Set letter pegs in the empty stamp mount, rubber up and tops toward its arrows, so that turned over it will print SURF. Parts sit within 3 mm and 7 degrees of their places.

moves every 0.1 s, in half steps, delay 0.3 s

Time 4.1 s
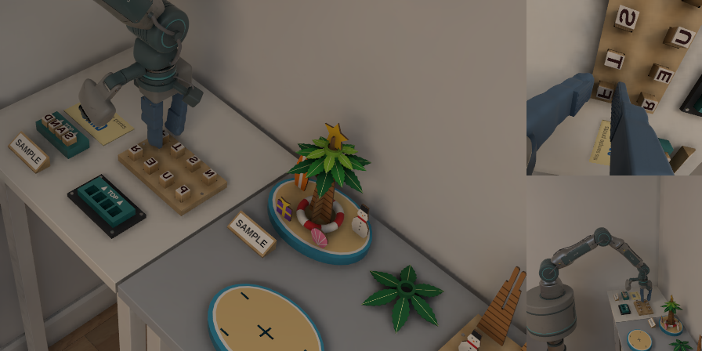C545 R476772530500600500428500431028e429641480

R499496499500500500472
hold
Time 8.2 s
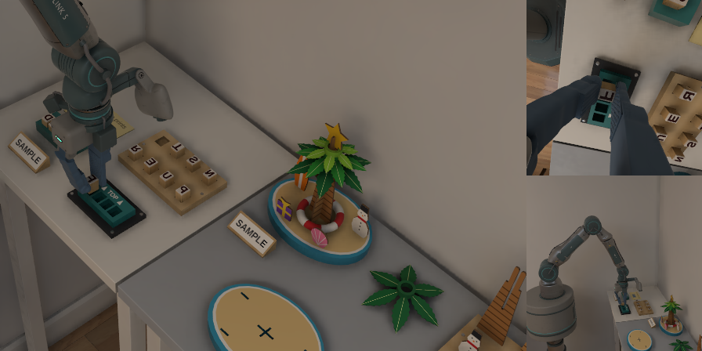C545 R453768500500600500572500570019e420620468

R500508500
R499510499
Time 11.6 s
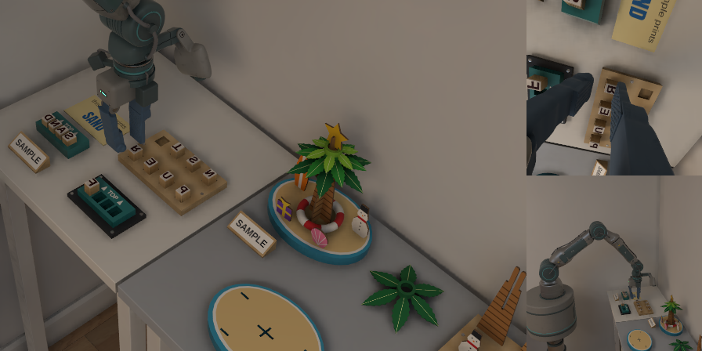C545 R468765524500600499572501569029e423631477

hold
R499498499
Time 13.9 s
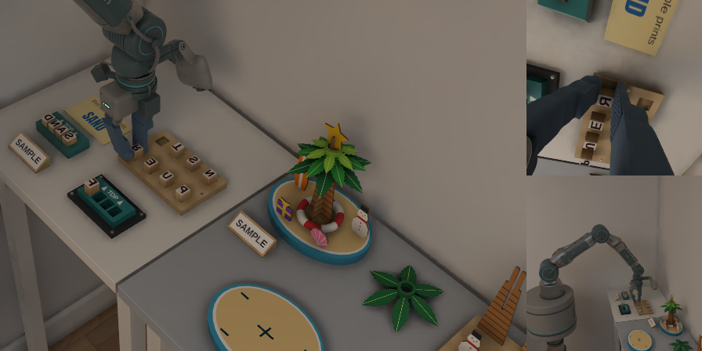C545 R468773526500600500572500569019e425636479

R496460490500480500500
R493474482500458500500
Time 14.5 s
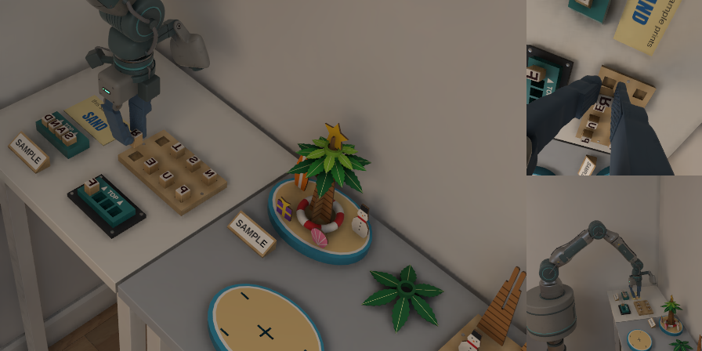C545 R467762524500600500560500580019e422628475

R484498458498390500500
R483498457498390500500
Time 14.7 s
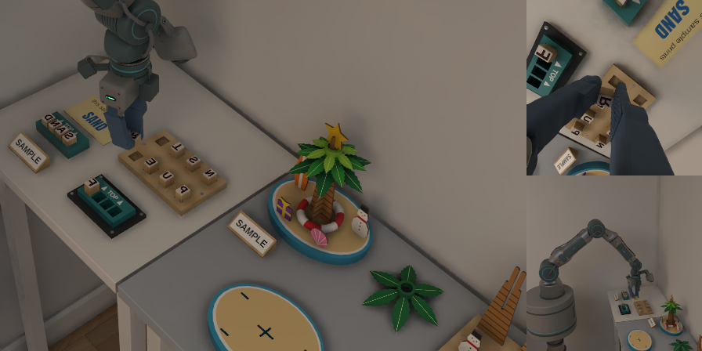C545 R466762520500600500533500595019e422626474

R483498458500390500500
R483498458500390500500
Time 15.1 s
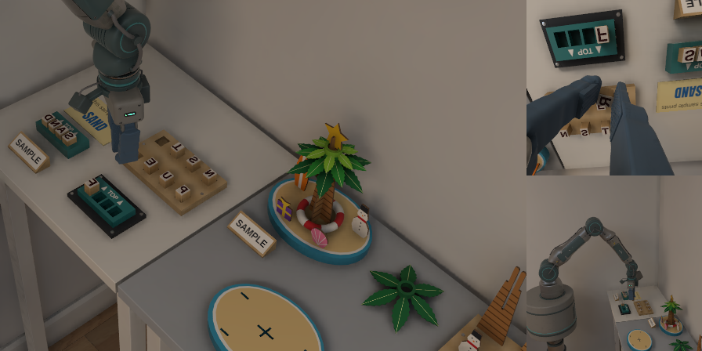C545 R463762512500600500455500589019e421622470

R482498457497390499500
R484498459498390501500
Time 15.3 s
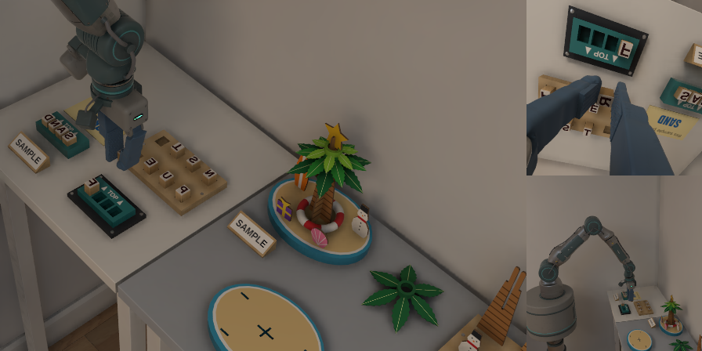C545 R461762508500600500423500564019e421620468

R483498459498394500500
R485498464500404500500
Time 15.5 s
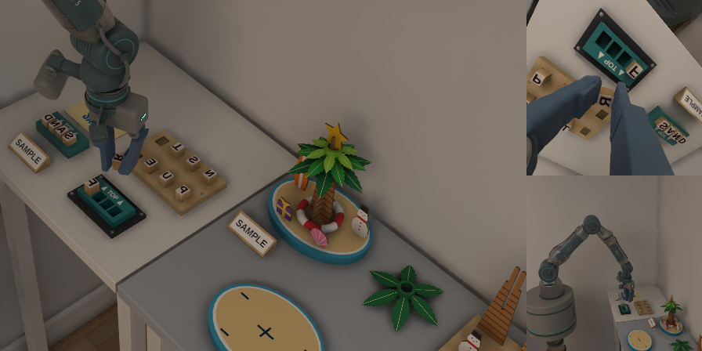C545 R459762502500600500401500517019e420617465

R487504470500422500500
R491512479498444499500
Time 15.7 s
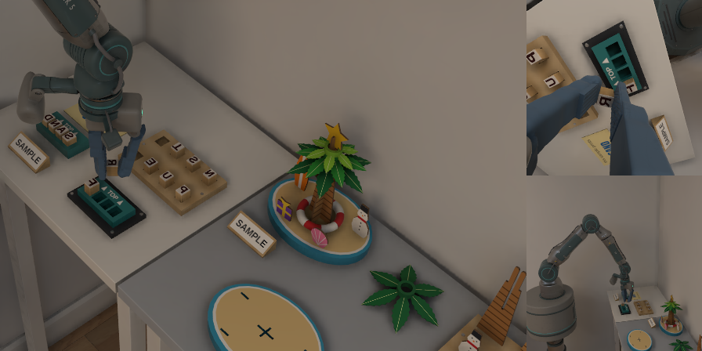C545 R458762499500600500401500487019e420616464

R494522488498470499500
R497526495
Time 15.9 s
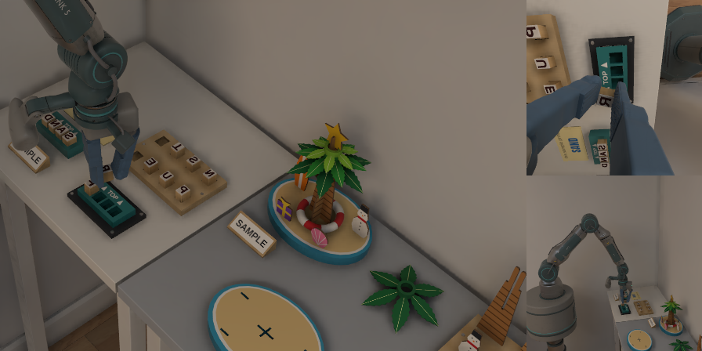C545 R456762495500600500412500452019e420615462

R499522499500498500500
R500514500
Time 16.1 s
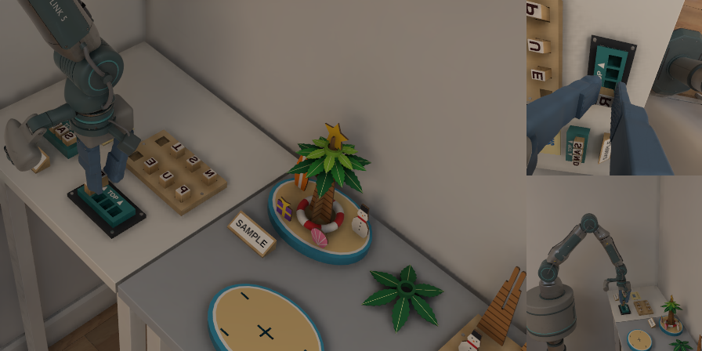C545 R455763492500600500425500434019e420615462

hold
hold
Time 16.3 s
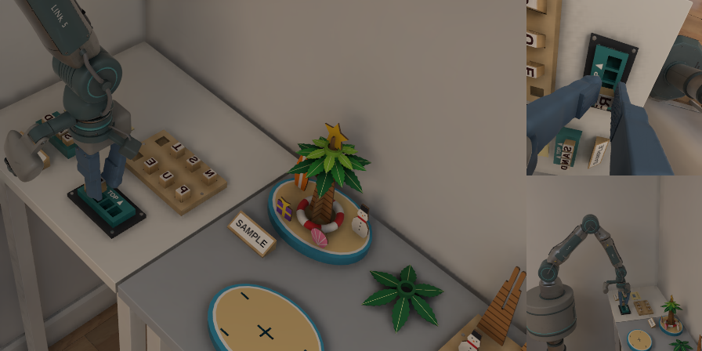C545 R455766492500600500428500431019e422617463

hold
hold
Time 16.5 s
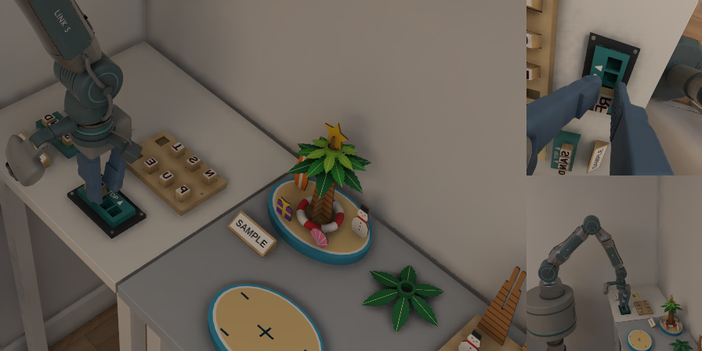C545 R455768492500600500428500430019e423618464

R496502499
R496506499
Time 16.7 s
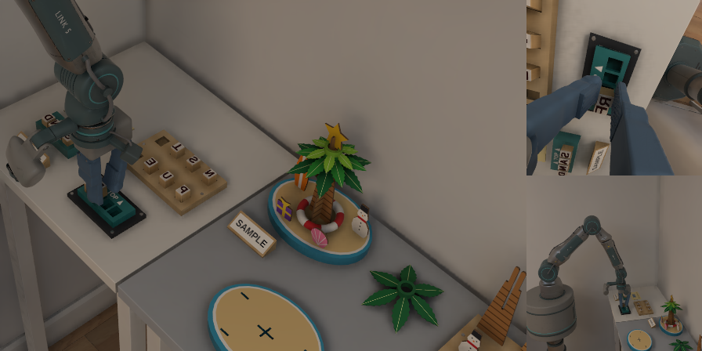C545 R455768492500600500428500430019e423618464

R497508497500498500500
R499508499
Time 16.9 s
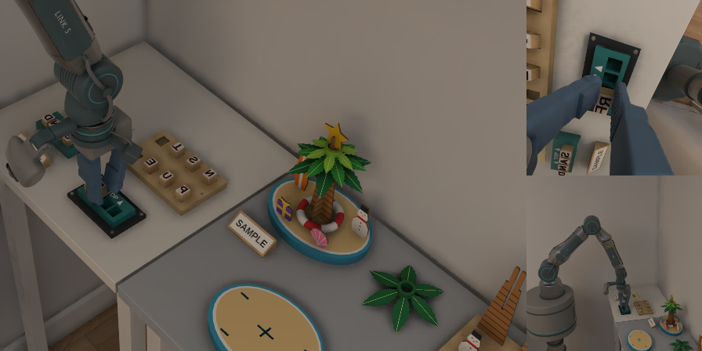C545 R455768492500600500428500430019e423618464

R499508499
R499510499
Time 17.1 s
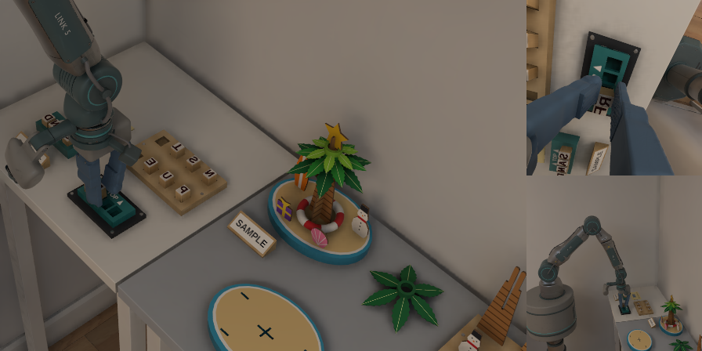C545 R455770492500600500428500430019e423619464

hold
hold
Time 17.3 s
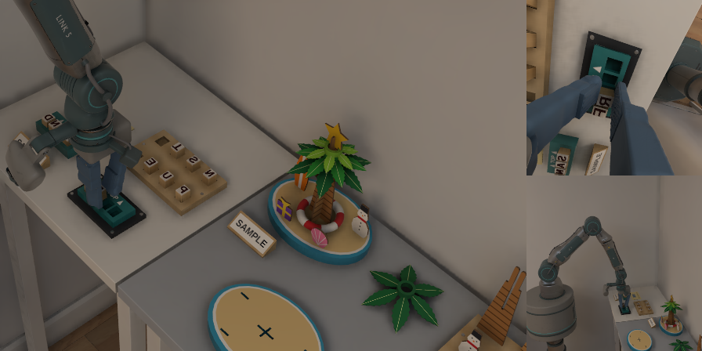C545 R455770492500600500429500430019e423620465

hold
R499498499500500500500
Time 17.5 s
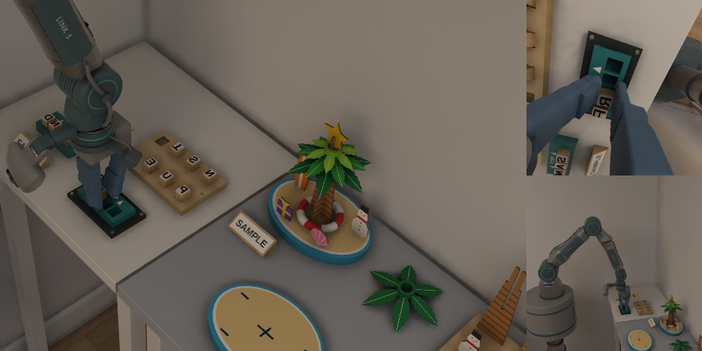C545 R455771492500600500429500430019e424620465

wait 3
R499498499500500500510
hold
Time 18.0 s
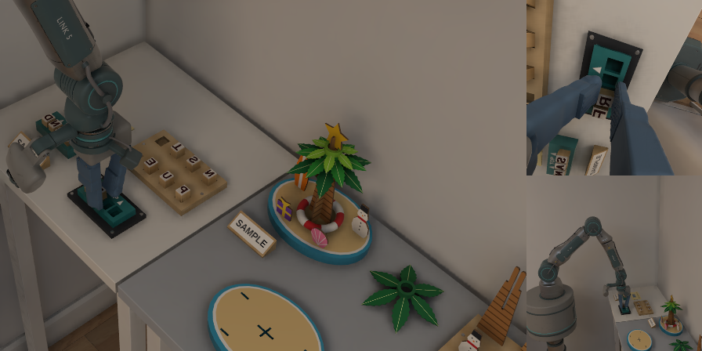C545 R455771492500600500429500430019e424620465

hold
hold
hold
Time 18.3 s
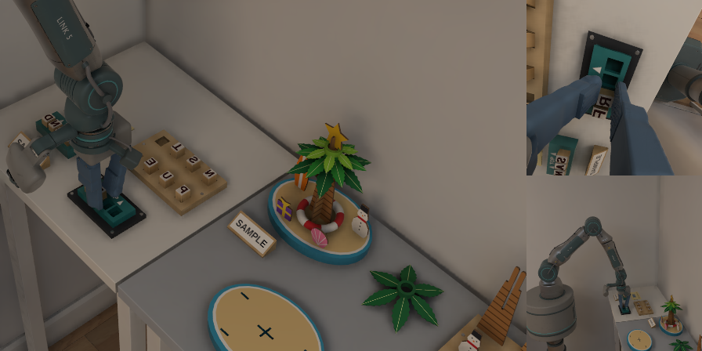C545 R455771492500600500429500430021e424620465

hold
R497488497
R496478499
R496468499
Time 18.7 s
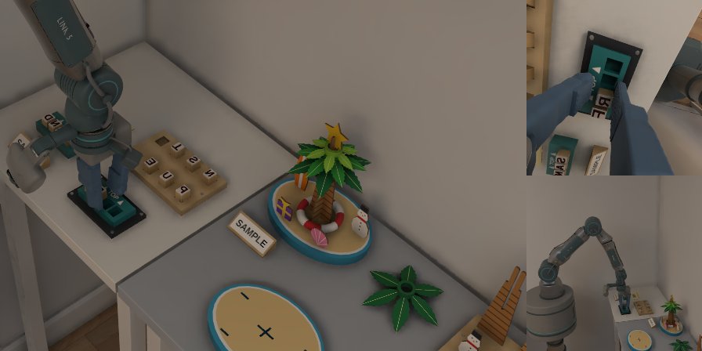C545 R455771492500600500429500430029e424620465

R500464500
R517470506
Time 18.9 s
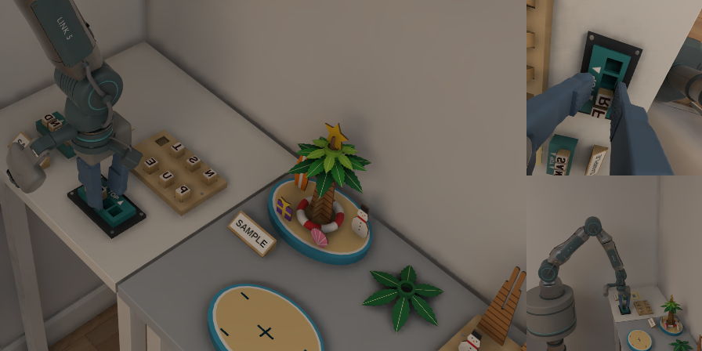C545 R455770492500600500429500430029e423619464

R534482514500502500500
R557492525
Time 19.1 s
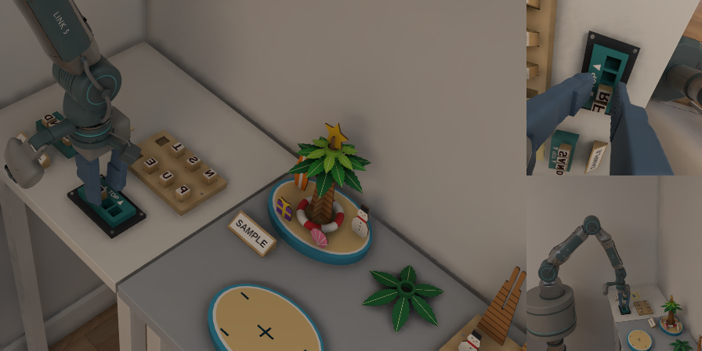C545 R455768492500600500429500430029e422618463

R574496533
R581498534
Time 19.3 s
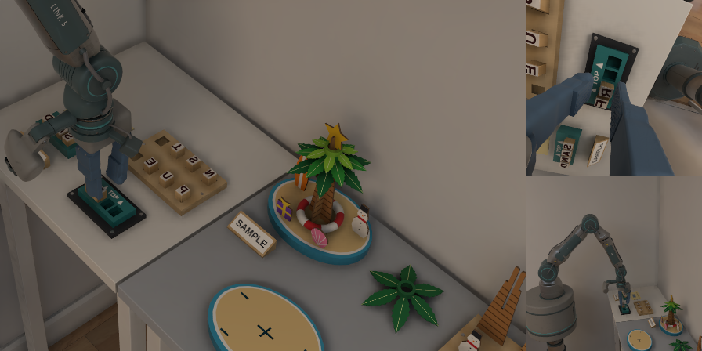C545 R456764492500600500429500430029e421616462

R580500533
R565506527
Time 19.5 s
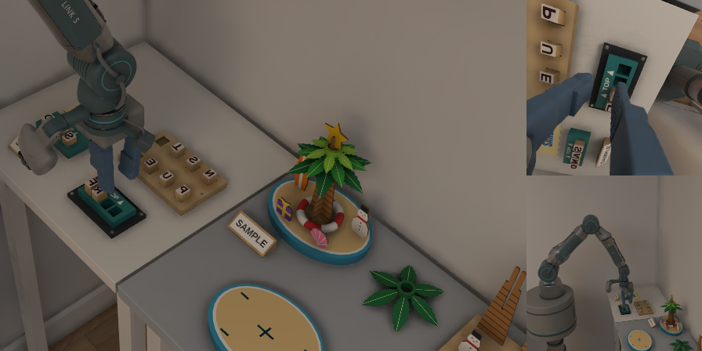C545 R464763496500600500428500430029e425620463

R544512521
R523510511
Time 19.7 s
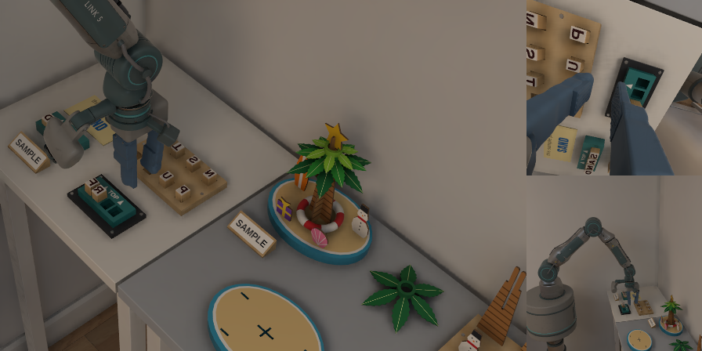C545 R473764500499600500428499430029e429624464

hold
hold
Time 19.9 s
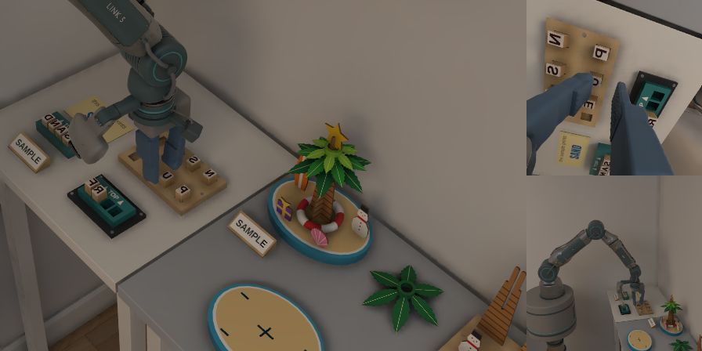C545 R480765503499600500428499430029e432628465

hold
hold
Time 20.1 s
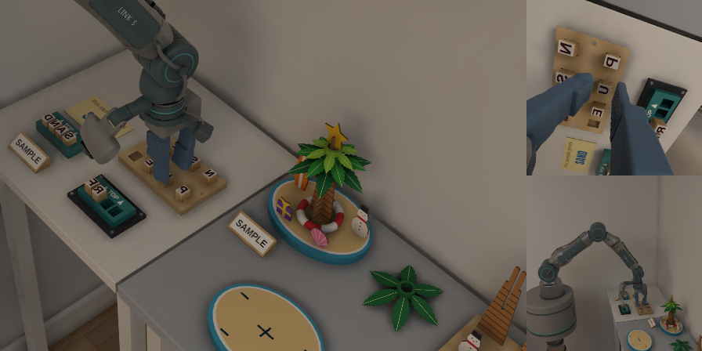C545 R481766503499600500428499430029e432629465

hold
R499514499
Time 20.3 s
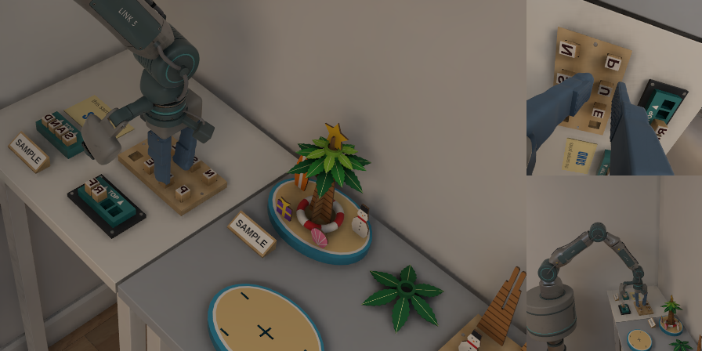C545 R481766503500600500428500430029e432629465

R499528499
R499530499
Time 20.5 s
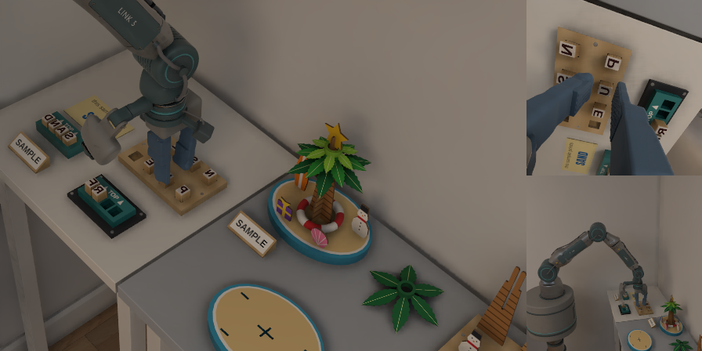C545 R481766503500600500428500430029e432629465

R500522500
R500512500
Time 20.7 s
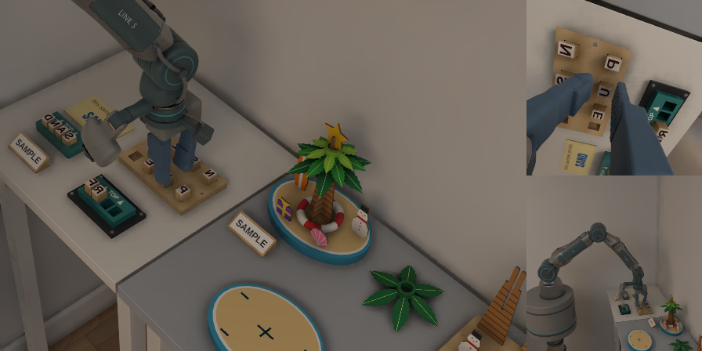C545 R481768503500600500428500430029e432629466

hold
hold
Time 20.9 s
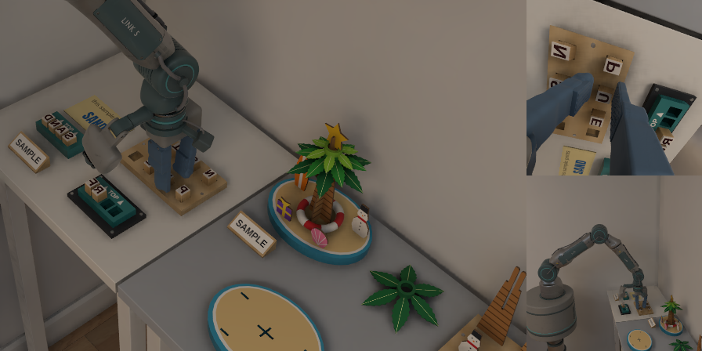C545 R482772503500600500428500430029e434632467

R497498500500500500471
R497498500
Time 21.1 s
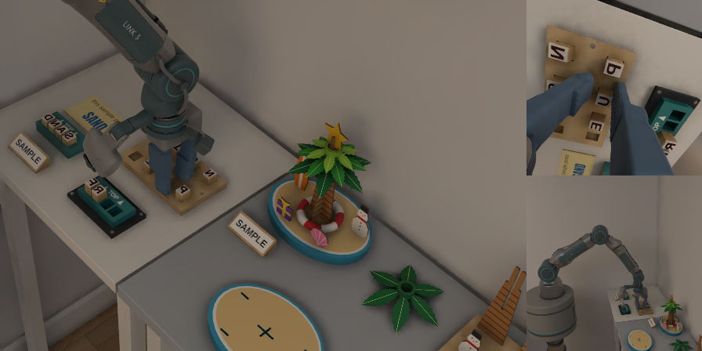C545 R482773503500600500428500430029e435633467

hold
hold
hold
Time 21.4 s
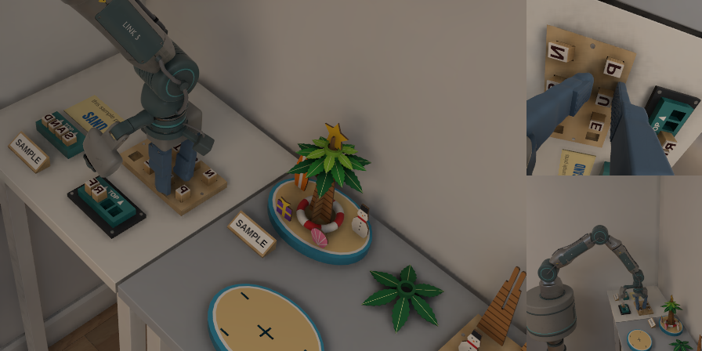C545 R482773504500600500428500430029e435633467

hold
hold
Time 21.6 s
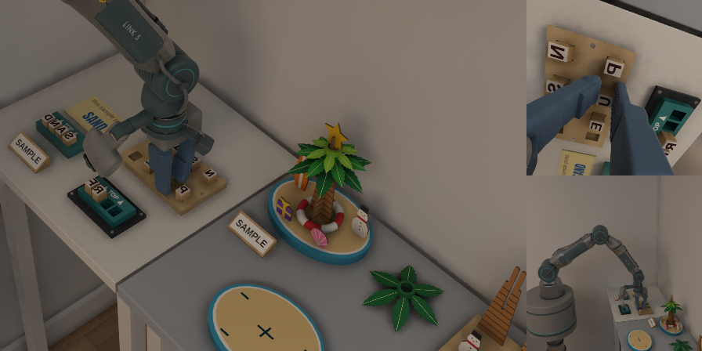C545 R482773504500600500428500430019e435633467

hold
R499484499
R499470499
R499458499
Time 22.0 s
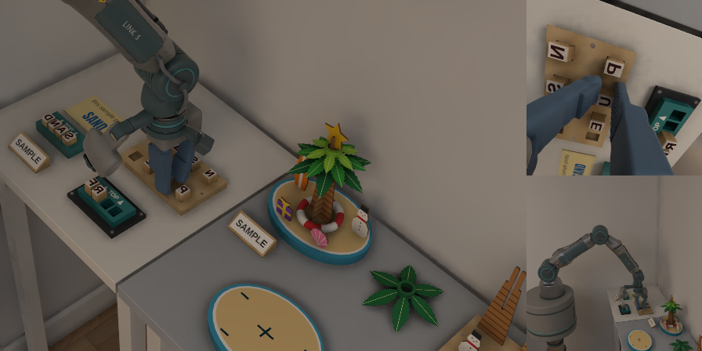C545 R482773504500600500428500430019e435633467

R494454497
R483458489
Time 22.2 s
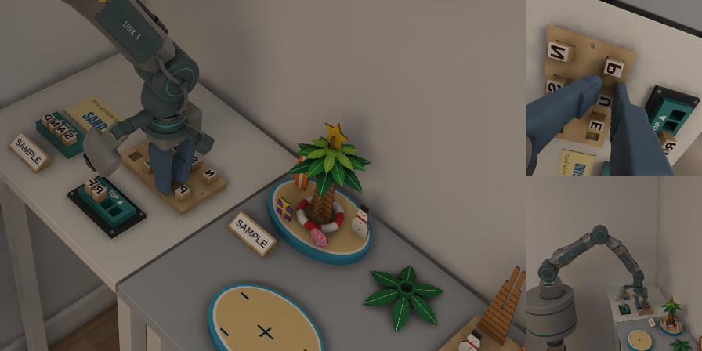C545 R482772504500600500428500430019e434632467

R467470479
R449484467
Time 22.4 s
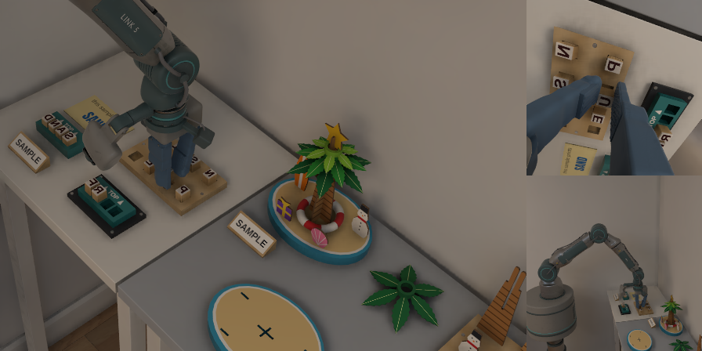C545 R482768504500600500428500430019e433630466

R433494457
R427498451
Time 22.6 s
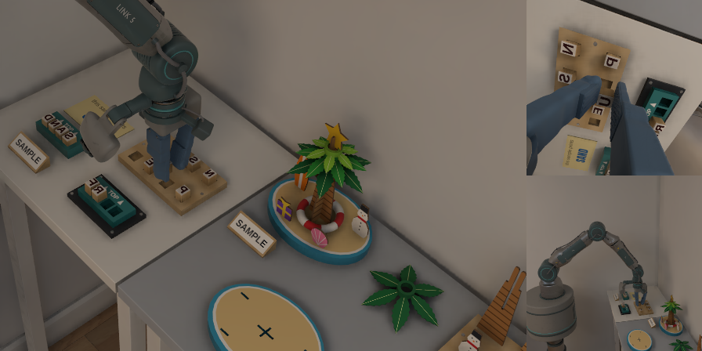C545 R481763503500600500428500430019e431626464

R430498454
R442504462
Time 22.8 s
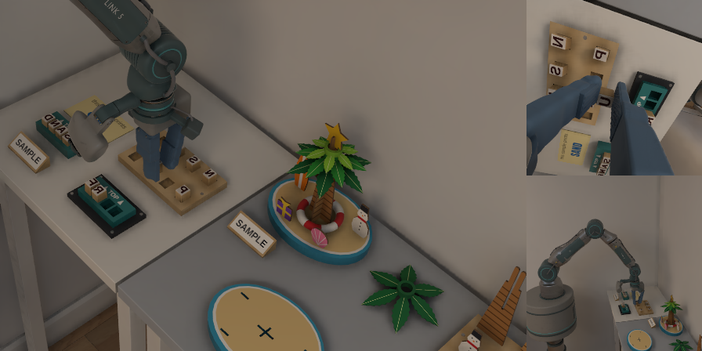C545 R476762499500600500428500430019e428622462

R457512472
R476522485
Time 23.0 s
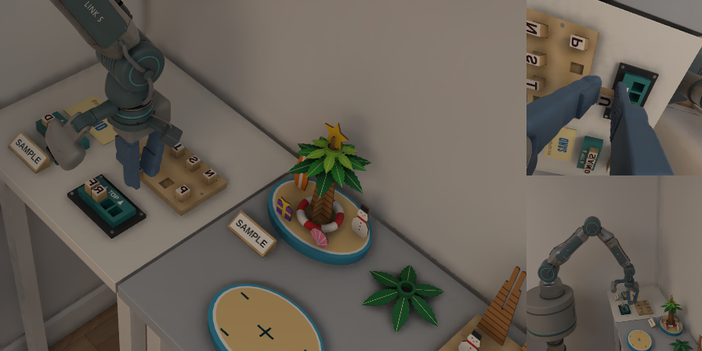C545 R466762493500600500428501430019e424616460

R491526494
R499522499
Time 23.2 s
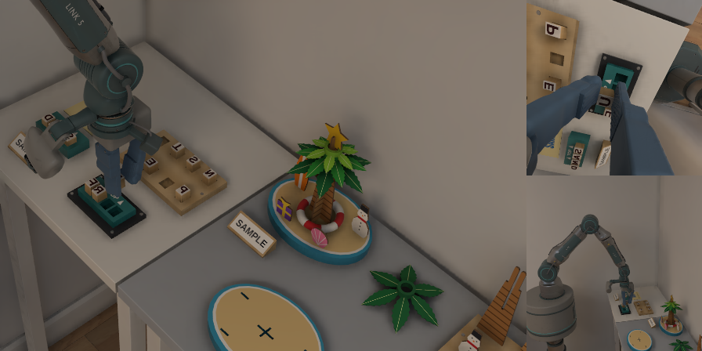C545 R462762490500600500428501430019e423616459

R499514499
hold
